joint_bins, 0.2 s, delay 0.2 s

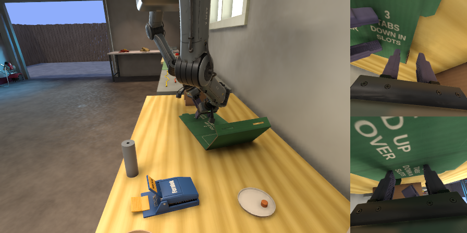R joints -3 -2 -43 65 -33 -29 -25, 228 168 21, -2 68 -73, -100 -3 0, 61. L joints -7 55 -69 105 17 -38 74, 237 250 44, 43 -10 -90, -8 98 -15, 36. Torso joints 753. Base. Camera -129 -748 447, 19 89 -40, 98 -22 -3

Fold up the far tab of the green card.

128 128 128 128 128 128 128 166 117 123 122 122 146 135 118 98 128 128 128 128
